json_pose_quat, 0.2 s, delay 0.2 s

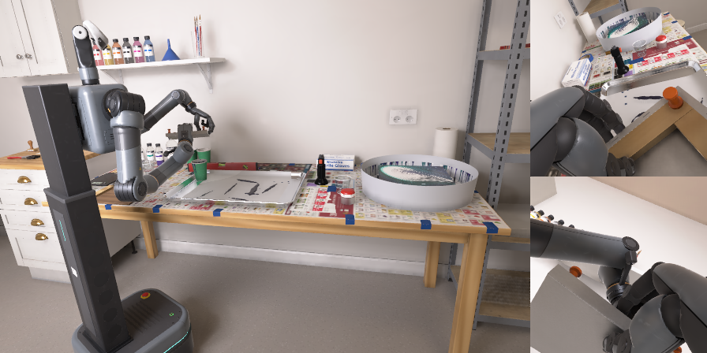R 464 16 311, 68 69 -26, 18 18 97, 9, tips 16 31 123, 24 56 124, 6 57 124, -14 58 120. L 583 16 297, -20 -18 -96, -70 72 1, 26, tips 17 -31 123, 26 -74 124, 6 -73 124, -14 -43 56. Base. Camera -519 -1363 603, 71 63 -31, 64 -76 -6
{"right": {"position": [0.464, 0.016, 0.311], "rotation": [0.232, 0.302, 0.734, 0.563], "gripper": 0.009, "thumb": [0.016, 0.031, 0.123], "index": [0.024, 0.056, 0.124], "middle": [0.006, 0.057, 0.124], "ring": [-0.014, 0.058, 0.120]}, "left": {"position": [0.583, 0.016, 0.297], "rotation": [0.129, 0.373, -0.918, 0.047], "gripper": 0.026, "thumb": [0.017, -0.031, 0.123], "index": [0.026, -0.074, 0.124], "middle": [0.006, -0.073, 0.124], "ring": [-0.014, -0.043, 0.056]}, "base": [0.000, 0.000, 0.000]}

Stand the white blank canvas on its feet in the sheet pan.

{"right": {"position": [0.461, 0.018, 0.313], "rotation": [0.234, 0.301, 0.734, 0.562], "gripper": 0.000, "thumb": [0.025, 0.079, 0.093], "index": [0.022, 0.026, 0.106], "middle": [0.006, 0.040, 0.115], "ring": [-0.013, 0.051, 0.118]}, "left": {"position": [0.579, 0.019, 0.299], "rotation": [0.127, 0.373, -0.918, 0.048], "gripper": 0.012, "thumb": [0.025, -0.077, 0.095], "index": [0.024, -0.047, 0.115], "middle": [0.006, -0.046, 0.113], "ring": [-0.013, -0.043, 0.056]}, "base": [-0.001, 0.000, 0.003]}
